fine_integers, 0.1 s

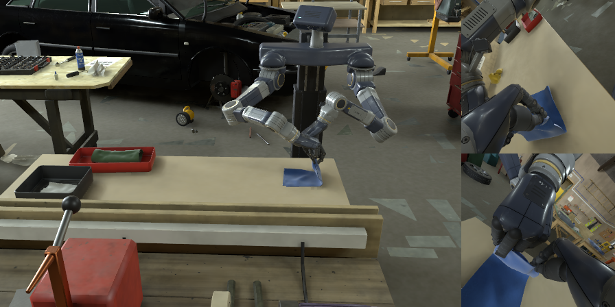R 538 -46 925, 0 25 -97, 0 97 25, 0, tips 12 51 123, 26 50 126, 6 63 124, -11 43 56, -22 42 51. L 445 -46 926, 8 11 -99, -21 97 9, 0, tips 11 -42 124, 24 -43 123, 7 -51 127, -10 -43 56, -22 -42 51. Base. Camera 2217 -292 1744, -90 -5 -43, -5 100 -1
53813,-4649,92519,-25,31139,3876,0,1153,5071,12298,2604,5022,12573,590,6346,12409,-1052,4329,5632,-2158,4185,5107,44457,-4650,92614,-3112,30309,1486,0,1129,-4194,12448,2405,-4323,12324,674,-5102,12741,-998,-4295,5599,-2172,-4239,5090,0,0,0

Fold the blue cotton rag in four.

53964,-6133,92187,-29,30923,5127,0,1824,7471,11070,1863,3262,11814,563,5330,11992,-1076,4356,5607,-2105,4185,5095,44288,-6148,92372,-3053,30310,2640,0,1813,-7140,11065,1947,-3569,11943,477,-3420,11711,-1026,-4232,5631,-2149,-4189,5066,-3,5,-1
